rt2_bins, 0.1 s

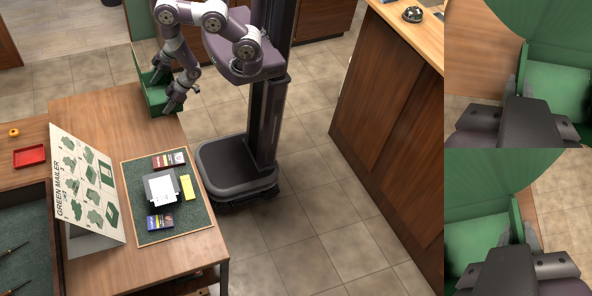R 391 -100 38, 57 -3 -82, -3 -100 2, 29. L 383 103 32, 58 0 -81, -2 -100 -1, 13. Base. Camera 559 1323 1270, -21 -59 -78, -94 33 0

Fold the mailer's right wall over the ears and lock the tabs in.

0 128 128 128 128 128 128 191 128 128 128 128 128 128 255 128 128 128
